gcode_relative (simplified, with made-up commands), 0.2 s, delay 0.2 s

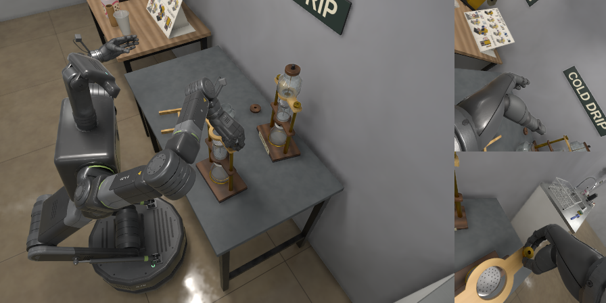R 502 -118 329, -1 0 -100, 72 -70 -1, 20, tips 15 29 124, 23 64 125, 6 64 125, -10 41 57, -22 41 51. L 199 492 368, 95 -30 12, -31 -95 7, 96, tips 15 12 123, 21 -106 124, 4 -106 125, -13 -107 122, -28 -104 102. Base. Camera 336 -750 1138, 14 59 -79, 97 -23 0

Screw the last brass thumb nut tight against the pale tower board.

T1 G91 G1 X0.7 Y-1.1 Z0.3 A-0.2 B-0.1 C-10.4 S5.8
T1 M100 (thumb) -0.9 -5.5 1.9
T1 M100 (index) 0.9 3.1 0.6
T1 M100 (middle) -0.1 4.0 1.7
T2 G91 G1 X0.1 Y-0.4 Z0.2
